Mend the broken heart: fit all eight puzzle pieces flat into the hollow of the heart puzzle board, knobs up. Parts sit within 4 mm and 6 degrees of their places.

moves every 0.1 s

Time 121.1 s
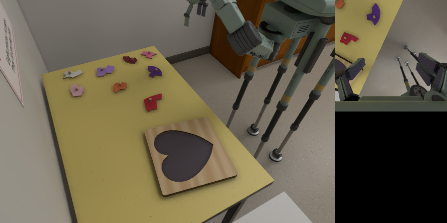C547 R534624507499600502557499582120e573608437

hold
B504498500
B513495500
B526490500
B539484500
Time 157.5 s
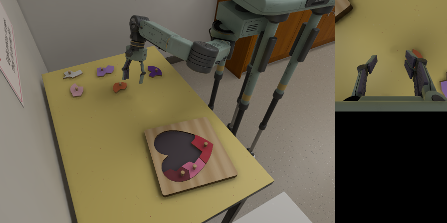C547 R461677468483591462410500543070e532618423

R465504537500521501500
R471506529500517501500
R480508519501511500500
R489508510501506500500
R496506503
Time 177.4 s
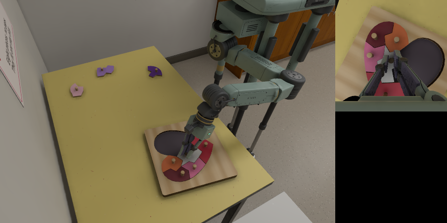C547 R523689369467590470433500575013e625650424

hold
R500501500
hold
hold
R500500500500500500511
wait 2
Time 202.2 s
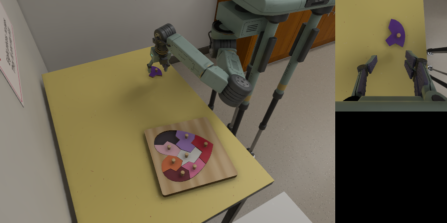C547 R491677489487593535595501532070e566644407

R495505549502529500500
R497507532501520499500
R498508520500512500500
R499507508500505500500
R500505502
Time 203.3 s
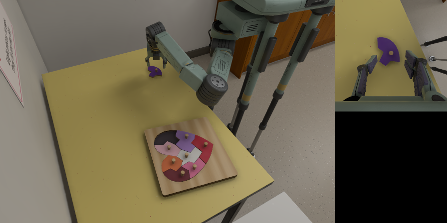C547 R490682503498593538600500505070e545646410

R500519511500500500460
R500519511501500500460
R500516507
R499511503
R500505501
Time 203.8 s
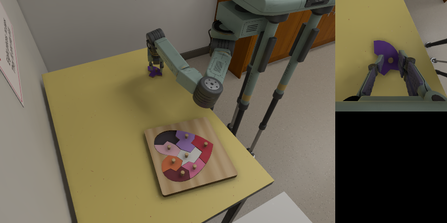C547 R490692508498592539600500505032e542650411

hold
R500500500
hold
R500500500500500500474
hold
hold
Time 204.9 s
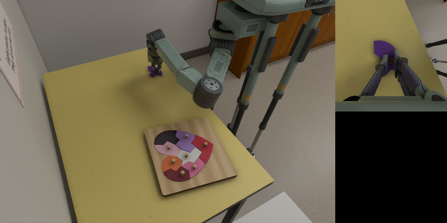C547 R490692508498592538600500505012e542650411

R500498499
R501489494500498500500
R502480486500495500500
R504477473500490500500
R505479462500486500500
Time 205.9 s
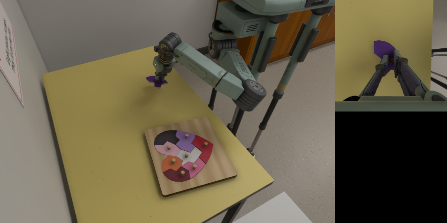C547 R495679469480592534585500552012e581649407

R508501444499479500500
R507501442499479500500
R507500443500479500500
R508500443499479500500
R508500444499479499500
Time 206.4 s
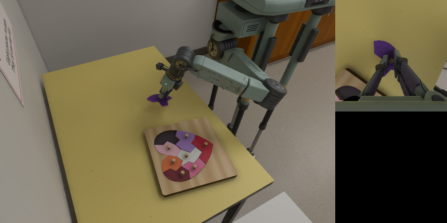C547 R500679437468592523558500582012e603652412

R507500444499479499500
R507501443499479500500
R507504443500479500500
R507507444500480500500
R507510450499482500500
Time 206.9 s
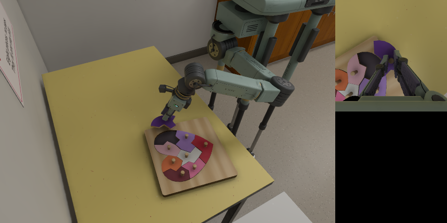C547 R504681406463592510523499597012e611652416

R506512456499483500500
R504511468499488500500
R502508482499494500500
R500504492499497500500
hold
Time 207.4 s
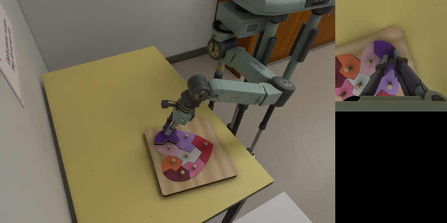C547 R506685394462592503507500600012e613653417

hold
R500500501500500500500
hold
hold
R500501500
R500502501
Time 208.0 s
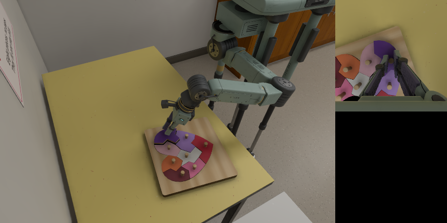C547 R506686394462592503507500600012e613653417

R500503501
R500503500
R500503499
R500504500
R500505500
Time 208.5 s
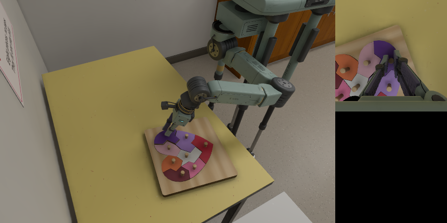C547 R506688394462592503507500600012e613654417

R500504500
R500503500
R500502500
R500501500
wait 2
R500500500500500500512
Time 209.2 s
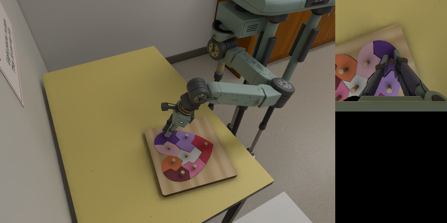C547 R506689394462592503507500600012e613655417

hold
hold
hold
hold
hold
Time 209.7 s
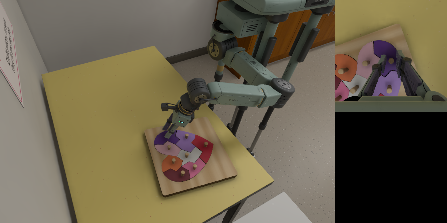C547 R506689394462592503507500600024e613655417

R500496500
R500489500
R501477501
R502462503
R505453508500500500540
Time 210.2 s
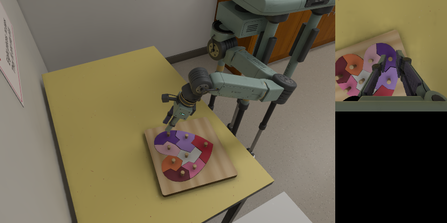C547 R507676395462592502507500600024e613649417

R508451514500500500540
R508458514500500500540
R506471510500500500540
R503486505501500500540
R501495502501500500540
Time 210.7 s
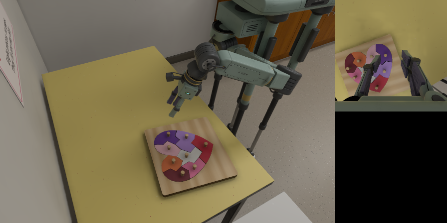C547 R510660401461592502506500600057e614639419

R500500500500500500540
R500501500500500500540
R500501500500500500540
R500500500500500500540
R500500500500500500532
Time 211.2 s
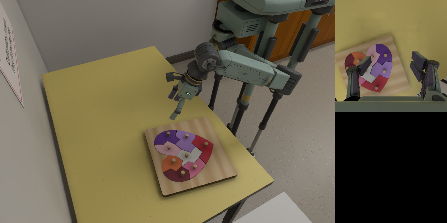C547 R510660401461592502506500600101e614639419

hold
hold
hold
hold
hold
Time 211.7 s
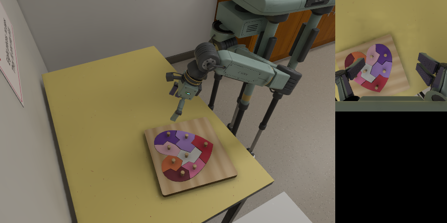C547 R510660401461592502506500600120e614639419

hold
hold
hold
hold
hold
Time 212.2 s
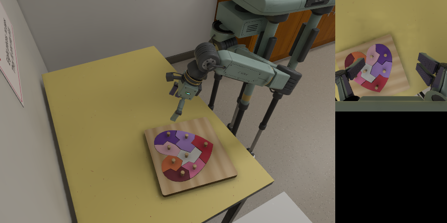C547 R510660401461592502506500600120e614639419

done
